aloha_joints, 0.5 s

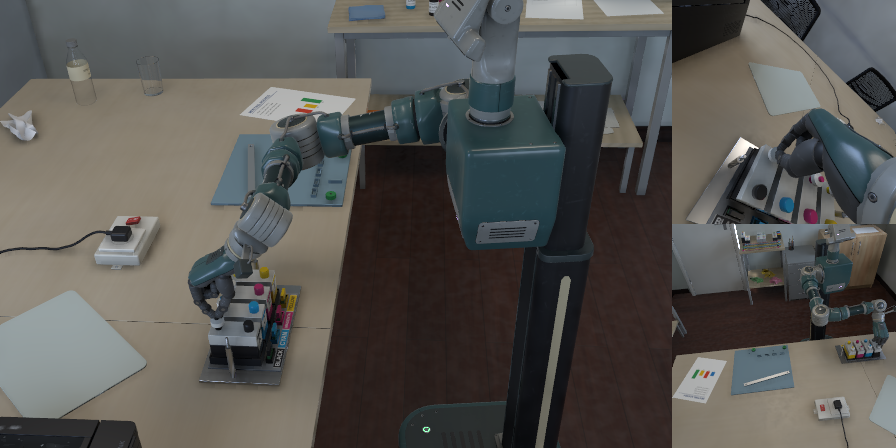R joints 78 9 -83 95 40 -96 89, 547 120 872, 2 1 -100, 99 -13 2, 0, tips 15 41 122, 17 52 123, 7 45 63, -10 42 57, -22 42 51. Torso joints 602. Base. Camera 311 1152 1768, 1 -82 -57, -100 3 -5
[1.366, 0.153, -1.456, 1.662, 0.706, -1.669, 1.552, 0.00, 0.015, 0.041, 0.122, 0.017, 0.052, 0.123, 0.007, 0.045, 0.063, -0.010, 0.042, 0.057, -0.022, 0.042, 0.051, 0.602, 0.000, 0.000, 0.000]

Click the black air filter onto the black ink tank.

[1.368, 0.160, -1.449, 1.687, 0.706, -1.685, 1.558, 0.12, 0.015, 0.028, 0.124, 0.015, 0.065, 0.125, 0.007, 0.043, 0.074, -0.010, 0.040, 0.063, -0.022, 0.040, 0.059, 0.602, 0.000, 0.000, 0.001]
